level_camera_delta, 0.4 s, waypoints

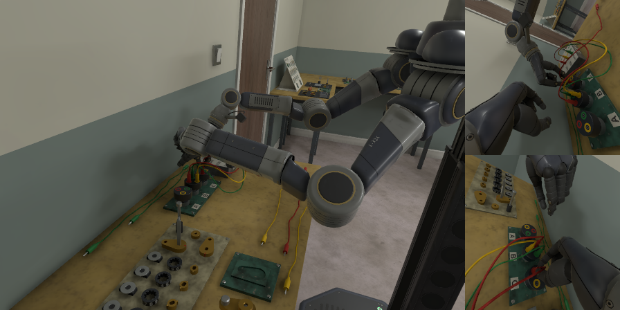R -73 444 919, 2 100 -6, -81 -2 -58, 0, tips 15 38 124, 16 55 125, 7 44 65, -10 42 58, -22 41 52. L -122 374 803, -47 80 37, -18 32 -93, 8, tips 15 -31 124, 16 -63 126, 6 -43 74, -10 -40 66, -21 -40 59. Base. Camera 1333, 2 40 91, 100 -6 0

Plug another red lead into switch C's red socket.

R506521503501500498500t501507499i501492497m500500501r500499500l501500501 L499501500500500500499t500500500i500500500m500500500r500500500l500500500 B500500500
